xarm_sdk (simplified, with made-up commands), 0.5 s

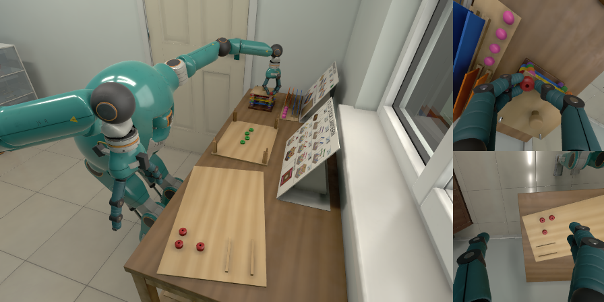R 365 -471 251, 0 0 -100, 0 100 0, 126, tips 0 -75 146, 12 74 147, -12 74 147. L 501 642 124, 1 -1 -100, -87 -50 -1, 16, tips 0 17 145, 12 -16 146, -12 -16 146. Base. Camera 673 -791 666, -24 79 -57, 95 31 3
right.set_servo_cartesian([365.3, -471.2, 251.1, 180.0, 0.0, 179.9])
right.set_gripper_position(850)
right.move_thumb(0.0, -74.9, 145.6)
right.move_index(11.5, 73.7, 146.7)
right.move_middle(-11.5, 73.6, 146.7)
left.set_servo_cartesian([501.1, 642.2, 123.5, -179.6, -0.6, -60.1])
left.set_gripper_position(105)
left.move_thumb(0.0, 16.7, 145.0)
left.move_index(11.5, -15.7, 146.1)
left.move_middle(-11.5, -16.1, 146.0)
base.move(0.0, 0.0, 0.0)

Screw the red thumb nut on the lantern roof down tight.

right.set_servo_cartesian([365.3, -471.0, 250.7, 180.0, 0.0, 179.9])
left.set_servo_cartesian([501.1, 642.2, 123.5, -179.6, -0.6, -60.6])
left.set_gripper_position(179)
left.move_thumb(0.0, 22.4, 145.3)
left.move_index(11.5, -21.8, 146.2)
left.move_middle(-11.5, -20.4, 146.2)
